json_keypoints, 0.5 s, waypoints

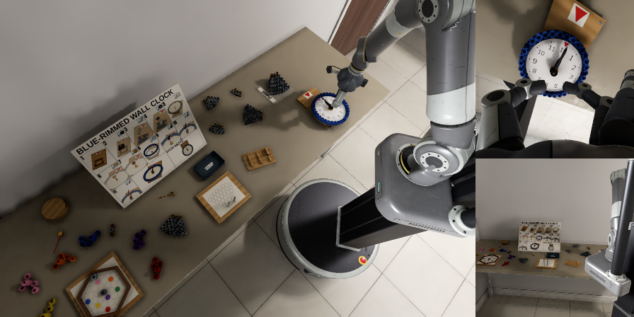R 262 -369 112, 0 0 -100, -23 -97 0, 28, tips 0 -27 157, 30 124 157, 0 24 160, -30 124 157. Base. Camera 601 480 1049, 2 -43 -90, -97 -21 8
{"arm": {"points": [261.6, -369.4, 231.9, 267.3, -346.2, 112.0, 256.3, -392.5, 111.9], "thumb": [0.0, -26.7, 157.4], "index": [30.3, 124.5, 157.2], "middle": [0.0, 24.2, 160.1], "ring": [-30.3, 124.2, 157.3]}, "base": [0.0, 0.0, 0.000]}

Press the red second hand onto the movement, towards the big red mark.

{"arm": {"points": [261.3, -368.6, 231.4, 267.1, -345.3, 111.5, 256.0, -391.7, 111.4], "thumb": [0.0, -27.4, 157.9], "index": [30.3, 124.6, 156.9], "middle": [0.0, 24.7, 160.5], "ring": [-30.3, 123.1, 158.5]}, "base": [20.9, 1.0, 0.101]}
